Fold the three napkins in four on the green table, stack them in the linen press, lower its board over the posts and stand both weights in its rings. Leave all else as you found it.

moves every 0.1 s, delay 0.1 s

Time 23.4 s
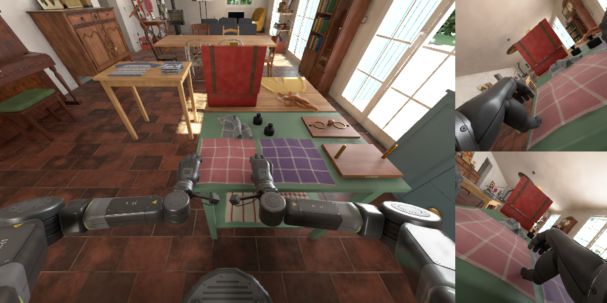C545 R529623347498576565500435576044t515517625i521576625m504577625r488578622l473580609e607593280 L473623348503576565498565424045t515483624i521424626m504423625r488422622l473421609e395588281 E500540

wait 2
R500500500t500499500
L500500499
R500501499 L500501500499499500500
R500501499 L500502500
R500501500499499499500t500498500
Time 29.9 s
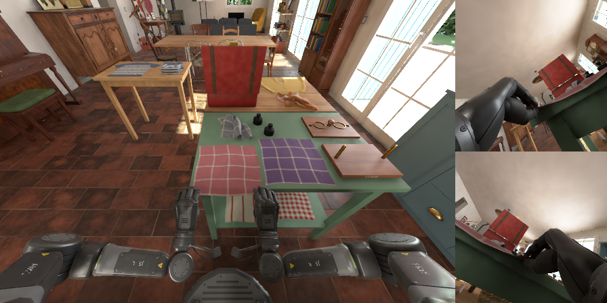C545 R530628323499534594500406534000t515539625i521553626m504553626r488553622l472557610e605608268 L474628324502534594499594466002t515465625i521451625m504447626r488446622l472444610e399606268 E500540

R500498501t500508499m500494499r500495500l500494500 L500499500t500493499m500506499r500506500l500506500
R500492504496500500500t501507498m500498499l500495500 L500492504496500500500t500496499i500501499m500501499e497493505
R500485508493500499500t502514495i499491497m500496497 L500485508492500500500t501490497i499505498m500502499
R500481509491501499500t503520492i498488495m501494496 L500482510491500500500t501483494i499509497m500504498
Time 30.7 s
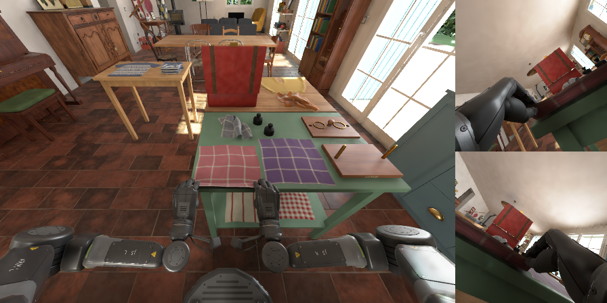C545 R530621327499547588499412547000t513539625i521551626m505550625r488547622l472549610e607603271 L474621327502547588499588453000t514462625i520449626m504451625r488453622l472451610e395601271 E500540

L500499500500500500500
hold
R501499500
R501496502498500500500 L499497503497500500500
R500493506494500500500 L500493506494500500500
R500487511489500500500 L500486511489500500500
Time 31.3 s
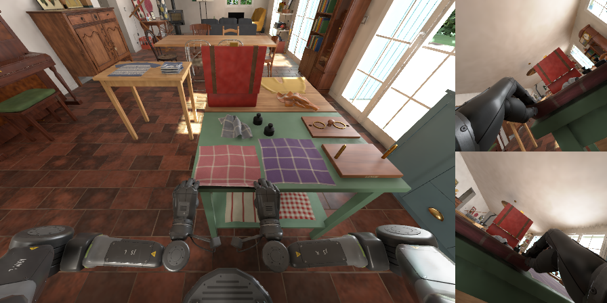C545 R530620327499548588499412548000t513539625i521551626m505550625r488547622l472549610e608602271 L474621328502548588499588452000t514462625i520448626m505451625r488453622l472451610e395601271 E500540

R500483516485500501500 L501482516485500501500e496483513
R500479518483500501500 L501479519483500501500e497478517
R500480520482500500500 L502479520482500500500e499478519
R501480522481500500500 L502480523481500500500e500477519
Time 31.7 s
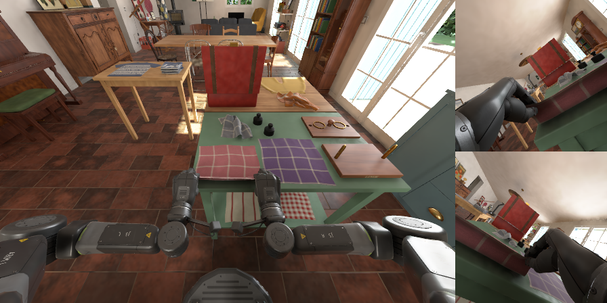C545 R530615333499564577500423564000t513539625i521551626m505550625r488547622l472549610e609597275 L474615334502564577498577436000t514462625i520448626m505451625r488453622l472451610e394594276 E500540

R501483524481500500500 L502482525481500500500e502476520
R500483527481500500500 L501484528481500500500
R500486529481500500500e495475520 L501487529480501500500
R501487530481500500500e494475520 L501487530480500500500
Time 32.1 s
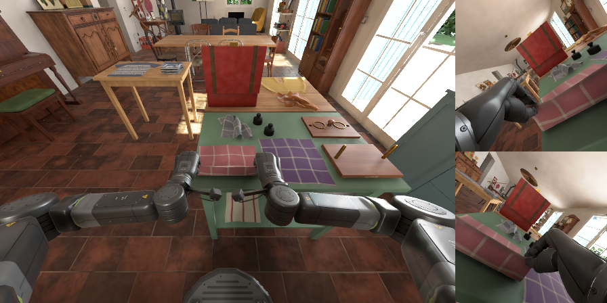C545 R530609342499582557500443582000t513540625i521551626m505550625r488547622l472549610e609588283 L475608343502582557498557418000t514462625i520448626m505450625r488453622l472451610e394585283 E500540

R501489530481500500500e492477518 L501488530481500500500
R501495529481501501500e489482517 L501495530481500500500
R501500529481501501500 L500500530481500500500
R501507530481500501500 L501507530481501500500
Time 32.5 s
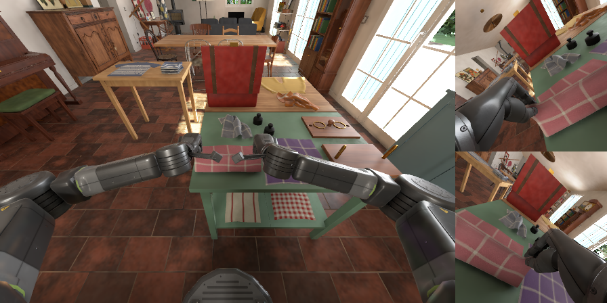C545 R530605356499596530501470596000t513540625i521551626m505550625r488547622l472549610e604577292 L475605357502596529498529404000t514462625i520448626m505450625r488453622l472451610e400574293 E500540

R501509531481500501500 L501510531482501500500
R501512530482500500500 L501513530483500500500
R501514530484500500500 L501515530484500500500
R501519529486500500500 L501519529486500500500
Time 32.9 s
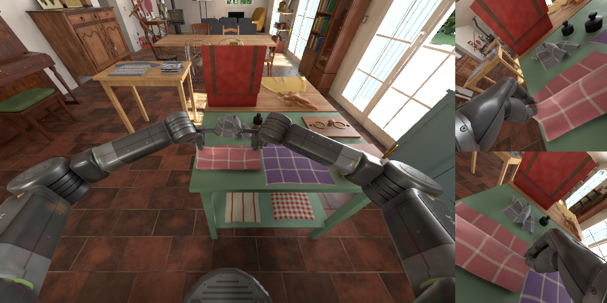C545 R531609366498600506501494600000t513540625i521551626m505550625r488547622l472549610e598575297 L475609367502600506497506400000t514462625i520448626m505450625r488453622l472451610e407572297 E500540

R501521528489500501500 L500522528488500501500
R501522526491500500500 L500523527491500501500
R502521524492501500500 L500522525492500500500
R501517518494501500500 L500517518494500500500
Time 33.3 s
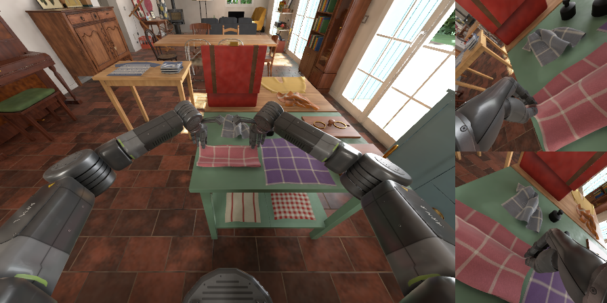C545 R531619379498599486501514599000t513540625i521551626m505550625r488547622l472549610e584574303 L476620380501599485497485401000t514462625i520448626m505450625r488453622l472451610e423572304 E500540

R501511512497500500500 L500511511
L500504505499499500500
R500500500 L499501501
hold
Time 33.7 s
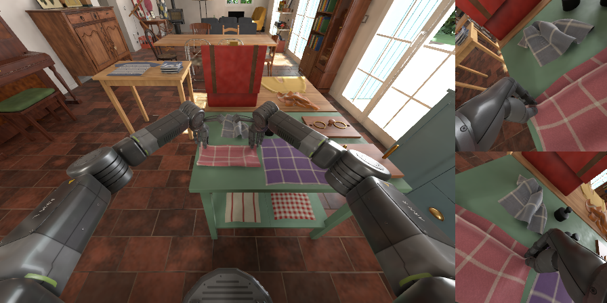C545 R531624383498598481501519598000t513540625i521551626m505550625r488547622l472549610e580574304 L476624384501598480497480402000t514462625i520448626m505450625r488453622l472451610e428573305 E500540

hold
hold
hold
L499498498
R500498498
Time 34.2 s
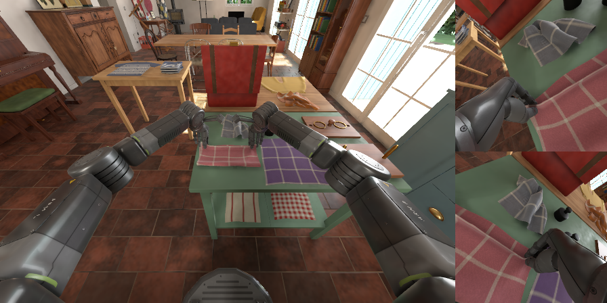C545 R531624383498598482501518598000t513540625i521551626m505550625r488547622l472549610e580575304 L476624384501598480497480402000t514462625i520448626m505450625r488453622l472451610e428573305 E500540

hold
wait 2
Rt504517493i499491496m500497498r500503500l500502500 Lt502486496i501507498m499500500r499495501l499496501
Rt503501498i500505500m499509500r499511501l498510501 Lt501511502i502483503m498477504r498477505l495479503
Rt502483500i500521501m499520501r498528502l499523501 Lt501540501i501457502m499454503r496450502l497456498
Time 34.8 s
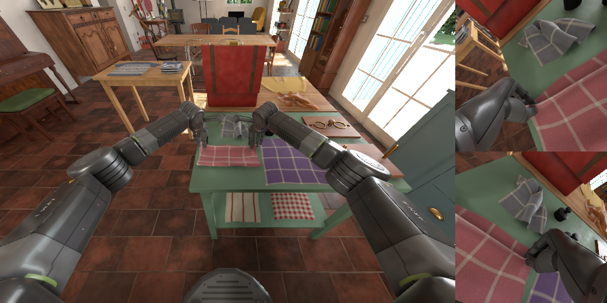C545 R531623383498598482501518598000t513540625i521550626m505550625r488547622l472550610e580575304 L476624384501598480497480402000t514462625i520448626m505450626r487452622l472450610e428573305 E500540

Rt502477500i500525501m500524501r499529501l500524500 Lt501548499i500451499m500452500r499452500l502452492
Rt501477500i500522499m500517500r501518499 Lt500540496m501469497r502468497l504471493
Rt500488499i500512498m500510499r502507498l502508499 Li499481496m501486497r504486497l503489495
Rt500497500l501505499 Lm501491498r502492497l501494497
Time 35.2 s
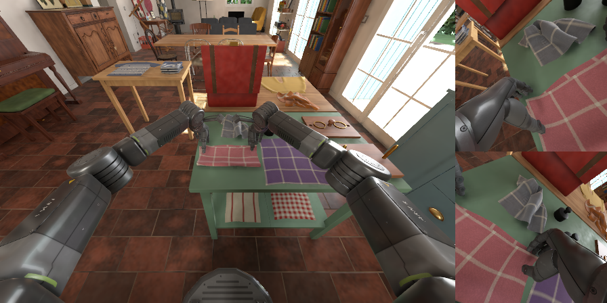C545 R531623383498598482501518598037t515520625i521572626m504573626r486576623l471574610e580575304 L476624384501598480497480402088t515505625i521403627m504402628r485401624l471402606e428573305 E500540

Lm500495498
Lm500497499
hold
hold
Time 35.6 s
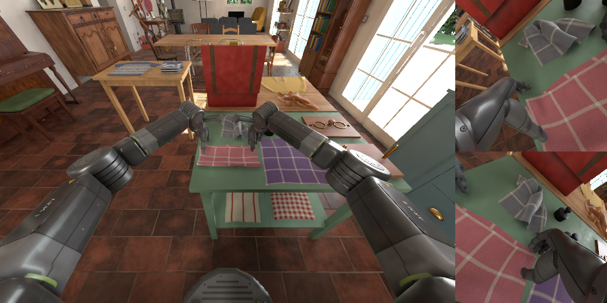C545 R531623383498598482501518598045t515517625i521577625m504577625r488578622l472579609e580575304 L476624384501598480497480402096t515512623i521396625m504394625r487393622l471396602e428573305 E500540

hold
R500498499 L500498499
R500496499 L500497499
R500494499 L500494499501500500500
R500492500 L500491500
R500488501502500500500 L500487502503500500500e499492502
R500482502505499500500 L501482503504501500500
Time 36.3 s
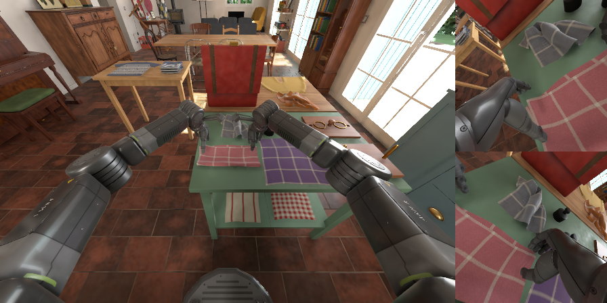C545 R531622383498598482501518598045t515517625i521577625m504577625r488578622l472579609e580574304 L476622384501598481497481402096t515512623i521396625m504394625r487393622l471396602e427572305 E500540

R501480496508499501500e515494497 L502481501504504500500
R501482487511499502500 L505485498503509500500
R501486477514499502500 L508490495503514500500
R501490470516498503500 L510494492502517499500
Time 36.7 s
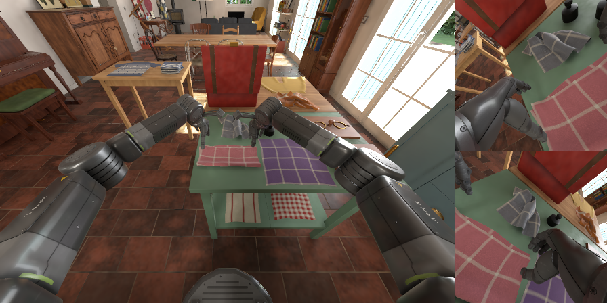C545 R531615382497600492500508600045t515517625i521577625m504577625r488578622l472579609e586572302 L477616386500599486491486401096t515512623i521396625m504394625r487393622l471396602e425569306 E500540

R500491467518498503500 L510497490502519499500
R500491466518498503500 L509498490502519499500
R499491465518498503500 L510497490502520499500
R499491466517498504500 L510497490501520500500
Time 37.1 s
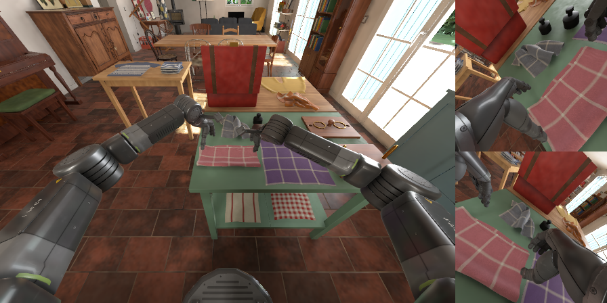C545 R531611371493598517498482598045t515517625i521577625m504577625r488578622l472579609e601578293 L481615383498599489466489407096t515512623i521396625m504394625r487393622l471396602e422570305 E500540

R499493465517497504500e524511476 L510497490501519500500
R501496463517497503500 L509497491501519499500
R501500459516497502500 L509497491502519499500
R500503457515496503500 L509497490502519499500
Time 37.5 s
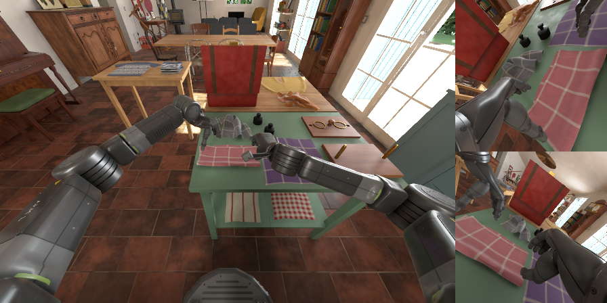C545 R531608355487589544496456589045t515517625i521577625m504577625r488578622l472579609e613585280 L485614379496600492438491422096t515512623i521396625m504394625r487393622l471396602e422571304 E500540

R501506455515495503500 L510497489501520499500
R501507454515495502500e517513466 L510497490501520499500e504498502
R501507455515496502500e515511467 L510498491501519499500
R501507454515496502500e513511465 L510500492502519499500
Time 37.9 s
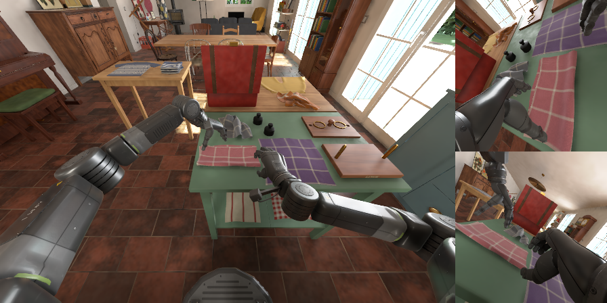C545 R532610340481579559493439579045t515517625i521577625m504577625r488578622l472579609e619590269 L489613375495600495421493439096t515512623i521396625m504394625r487393622l471396602e423572305 E500540

R501507456514496502500e512510465 L511503492501519499500
R501507457514496502500e510508467 L511506494501520498500
R500505465512496502500 L512509495501519497500
R500503474509497502500 L512511495501519497500
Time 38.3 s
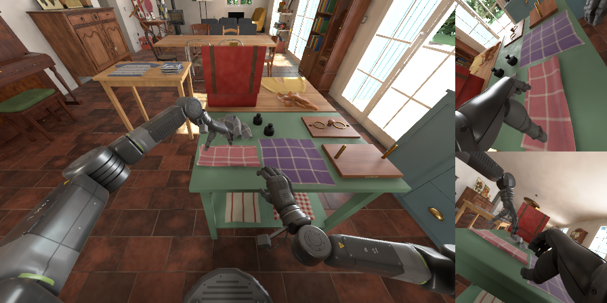C545 R532613322475565572491424565045t515517625i521577625m504577625r488578622l472579609e624594255 L494614373496600499407496464096t515512623i521396625m504394625r487393622l471396602e426573306 E500540

R499501486505498501500 L512510496501519497500
R499501494 L512510496500518498500
L510509496500515498500
L507505497501511498500
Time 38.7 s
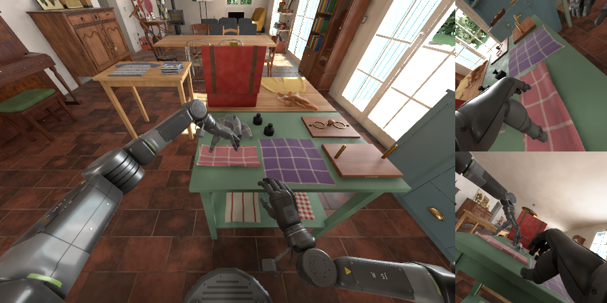C545 R532614315471558576491419558045t515517625i521577625m504577625r488578622l472579609e625595250 L499619372500600500401500490096t515512623i521396625m504394625r487393622l471396602e435575307 E500540

L503502498501506499500
R499498499
L499499499500501500500
hold
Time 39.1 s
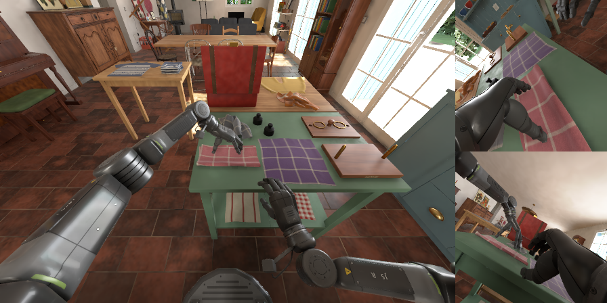C545 R532614315471558576490419558045t515517625i521577625m504577625r488578622l472579609e625595249 L502621371502600500400502501096t515512623i521396625m504394625r487393622l471396602e439575307 E500540

L499499499
hold
L499500499
L501504502
L503509504
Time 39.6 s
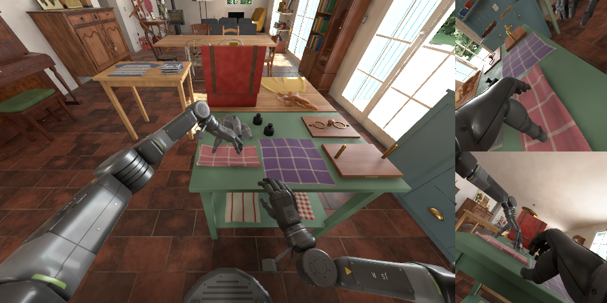C545 R532614315471558576490419558045t515517625i521577625m504577625r488578622l472579609e625595250 L502622371502600500400502501096t515512623i521396625m504394625r487393622l471396602e440575307 E500540

L504513504
L502514502
L501510500
L499505500
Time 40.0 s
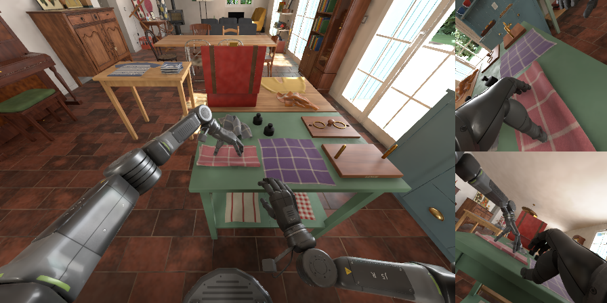C545 R532614315471558576490419558045t515517625i521577625m504577625r488578622l472579609e625595249 L503627373502600500400502501096t515512623i521396625m504394625r487393622l471396602e444575307 E500540

hold
L499501499500499500500
L498501499500497500500
L495501499500494500500t501499500
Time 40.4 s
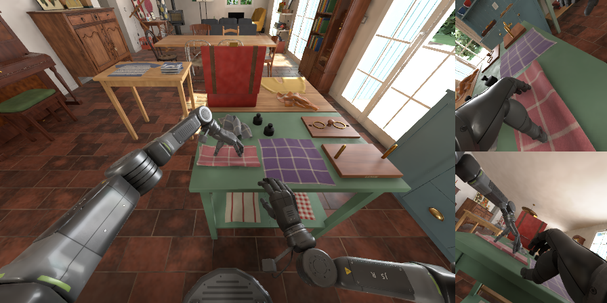C545 R532614315471558576490419558045t515517625i521577625m504577625r488578622l472579609e625595250 L503628373502600500400502500096t514513623i521396625m504393625r487393622l471396602e444576307 E500540

L492501499500489500500m499500500
L490501498500484500500
L490501496500481500500
L491501496500480500500e470506493
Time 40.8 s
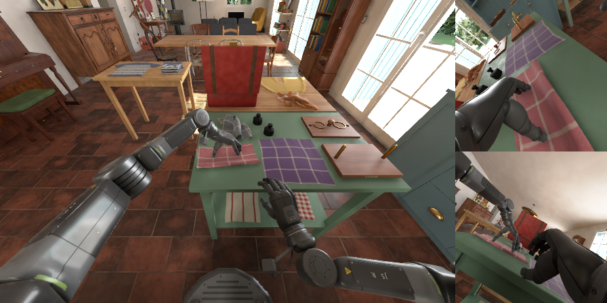C545 R532614315471558576490419558045t515517625i521577625m504577625r488578622l472579609e625595250 L501628373502600501401502483096t514512623i521396625m504393625r487393622l471396602e437579306 E500540

L493501495499480500500t502500500m500502500
L496501494499480500500m500502501
L499501493500480500500
L500501493500480500500m500503501
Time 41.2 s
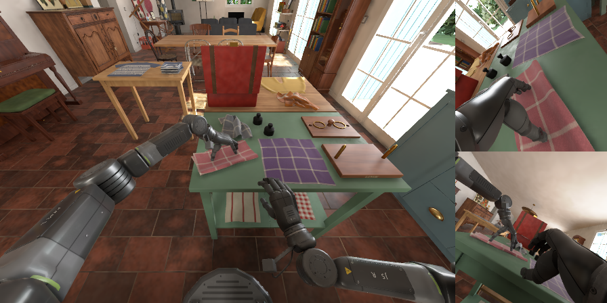C545 R532614315471558576490419558045t515517625i521577625m504577625r488578622l472579609e625595250 L499627371502600501410502457096t515512623i521396625m504392625r487393622l471396602e427581303 E500540

L500501493500480500500
L500501493500480500500t501499500
L500501492500480500500
L501501491500479500500t501498500m499502501
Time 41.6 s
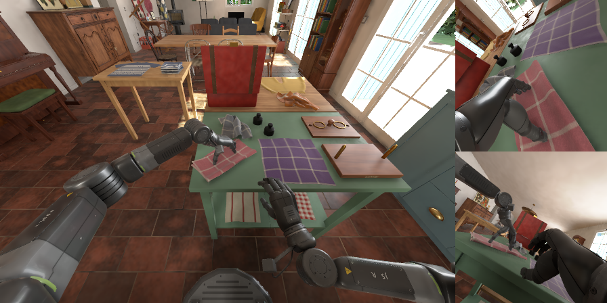C545 R532614315471558576490419558045t515517625i521577625m504577625r488578622l472579609e625595250 L500627369501600502425502434096t515512623i521396625m504394625r487393622l471396602e422582301 E500540

L501501490500479500500t501497501
L502501490499480500500
L502502489499480500500
L502502489500480500500t502498500m500502500
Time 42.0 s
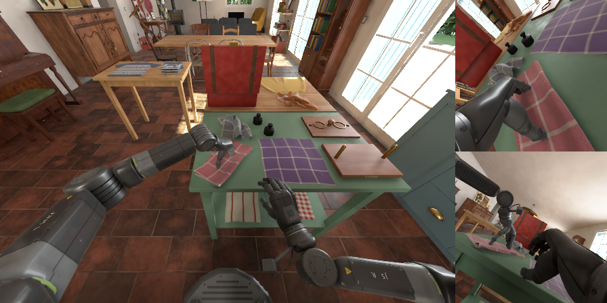C545 R532614315471558576490419558045t515517625i521577625m504577625r488578622l472579609e625595250 L501627365501600502447502415096t515510623i521396625m504394626r487393622l471396602e421584300 E500540

L502502489500480500500
L502502489500480500500
L502502488500480500500e510504501
L502502488500480500500
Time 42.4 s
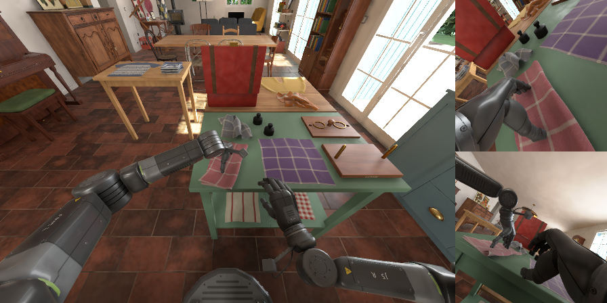C545 R532614315471558576490419558045t515517625i521577625m504577625r488578622l472579609e625595250 L502627361501600502476503403096t515508623i521396625m504394625r487393622l471396602e425587300 E500540

L502502489500480500500
L503501490500482500500
L501501492500486500500m500501500
L501501494500490500500t502500500
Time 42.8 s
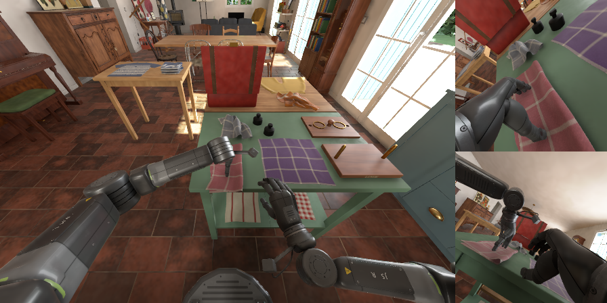C545 R532614315471558576490419558045t515517625i521577625m504577625r488578622l472579609e625595250 L503628358500600502498502400096t515508623i521396625m504394625r487393622l471396602e429589300 E500540

hold
hold
L499496499
L499490499
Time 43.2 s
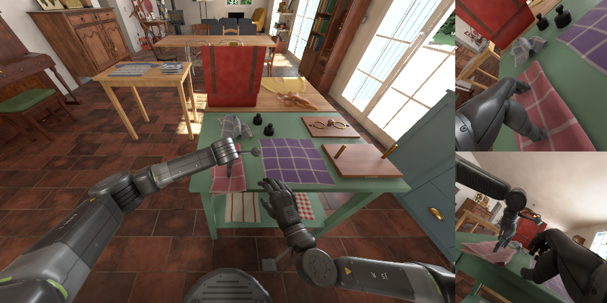C545 R532614315471558576490419558045t515517625i521577625m504577625r488578622l472579609e625595250 L503628357500600502504502400096t516508623i521396625m504394625r487393622l471396602e431589301 E500540

L499482499t500501501m501500500
L499479499t499503500m500499500
L499485499t498503500
hold
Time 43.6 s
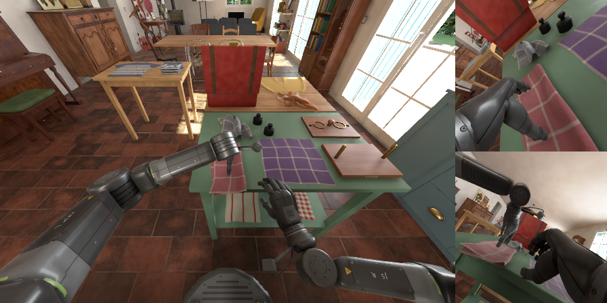C545 R532614315471558576490419558045t515517625i521577625m504577625r488578622l472579609e625595250 L503621357500600502504502400096t516510623i521396625m504394625r487393622l471396602e431587302 E500540

hold
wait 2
R498499500 L497498494503501498500t500494501i500501500m500502500r500502500l500501500
R496500500501499500500 L494496488507503496500t500487502i500507501m500507500r500507500l501505503
R494500500 L489494481511506494500t500483501i500511500m500512500r500512500l501508504e468507488
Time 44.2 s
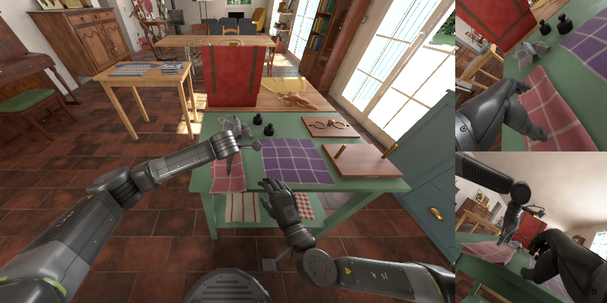C545 R532614315471558576490419558045t515517625i521577625m504577625r488578622l472579609e625595250 L503620356501600504504504400096t515511623i521397625m504394625r487394622l472396603e430587301 E500540

R493501500501498500500 L487493477514508492500t500486500m500512500r500512500e461508482
R493501501501498500500 L486493474515509491500t500489500m500512500r500512500l500507503e459510477
R493500501501497500500 L487493473516509490500t500493500i501505499m500512500r500512500l500507503e460511474
R493501500500497501500 L486493474516508490500t500491500i501511500m500512500r500512500l500510503
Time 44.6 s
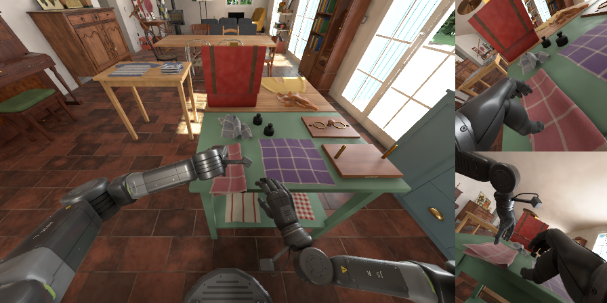C545 R529614316469557577489418556045t515517625i521577625m504577625r488578622l472579609e624596251 L499618348512597521495522403070t515493624i520408625m504408625r487408622l472405607e415591294 E500540

R493501500500498501500 L486493474516508490500t500493500i500513500m500511500r500511500l500509502
R493500501501498501500 L487494475515508491500t500496500i500506500m500505500r500505500l500510500
R492501502501498500500 L489496474516508492500t500498500i500505500m500504500r500504500l500503500
R490502503 L493499474517506494500t500498500i500502500m500501500l500504500
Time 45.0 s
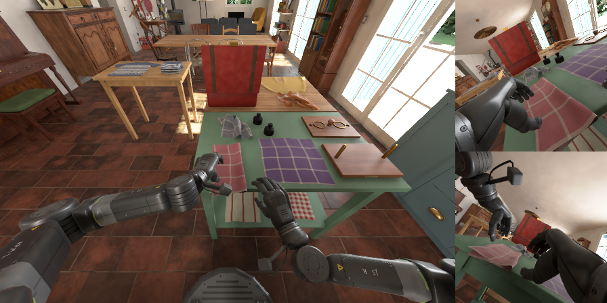C545 R527615316466556576488418555045t515517625i521577625m504577625r488578622l472579609e623597252 L494615338529587540489545411049t515484624i521420625m504421625r487421622l472417610e400595282 E500540

R487503503501499500500 L498503474518504497500t499500500m500501500
R485503504 L502506475519502499500t500497500i500502500m500502500e497520472
R484504504501500500500 L505508474520500499500t499500500i500501500m500501500e501521473
R484505504502500500500 L505510475521499499500t501500500e504522473
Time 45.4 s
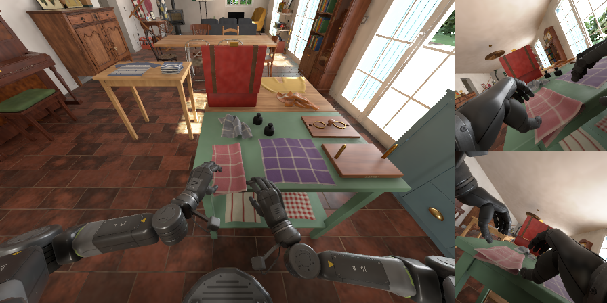C545 R521616318465555576487417554045t515517625i521577625m504577625r488578622l472579609e618602255 L493615327536570561486569429045t515483624i521423625m504423625r487423622l472420610e394604266 E500540

R485509503503500500500 L504513477521500500500t500501500e505521475
R490519499508500500500e488514500 L503521481520500500500e505518478
R495528495513500500500e488514495 L502529486519500500500e508516482
R499533496514500500500e488514495 L501533493517500500500e510513489
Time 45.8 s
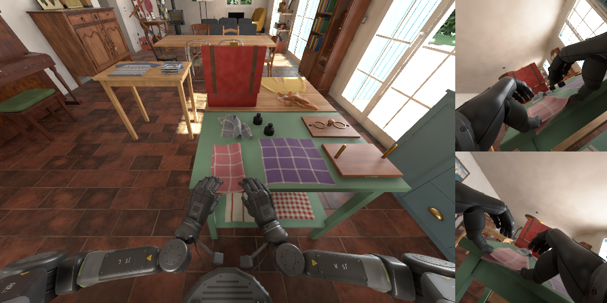C545 R516620319465550579487414549045t515517625i521577625m504577625r488578622l472579609e614607256 L495620319536552577487585449045t515483624i521423625m504424625r487423622l472420610e396610258 E500540

R500532502512500500500 L500531502514500500500
R500525512509500500500 L500524512509500500500
R500515518505500500500 L500514518505500500500
R500504519 L500504519
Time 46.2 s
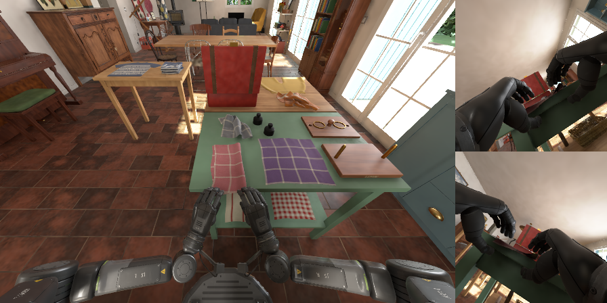C545 R516632320465535587487406533045t515517625i521577625m504577625r488578622l472579609e608612255 L495632320536536586487593466045t515483624i521423625m504424625r487423622l472420610e400615256 E500540

R500497516 L500497516
R500490508 L500491508
R500487501 L500486501
R500484498 L500484498
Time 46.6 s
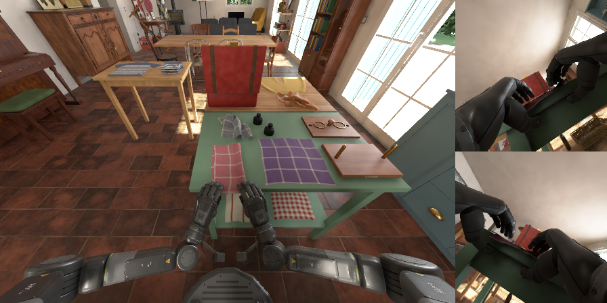C545 R516632326465534587487406532045t515517625i521577625m504577625r488578622l472579609e607612258 L495632326536534587487594468045t515483624i521423625m504424625r487423622l472420610e402614258 E500540

R500483498 L500483498
R500486498 L500486499
R500490499 L500490499
R500495499 L499494499
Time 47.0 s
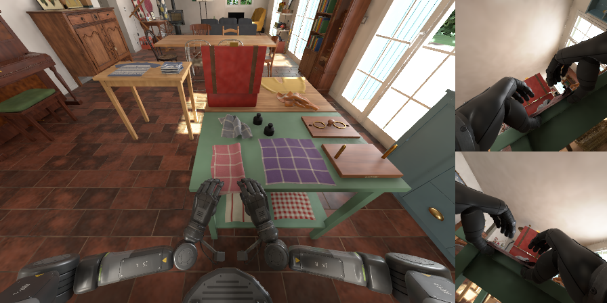C545 R516626325465534587487406532045t515517625i521577625m504577625r488578622l472579609e609610257 L495626325536535587487594468045t515483624i521423625m504424625r487423622l472420610e400613258 E500540

hold
hold
R500499500
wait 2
L501500501
R500500501
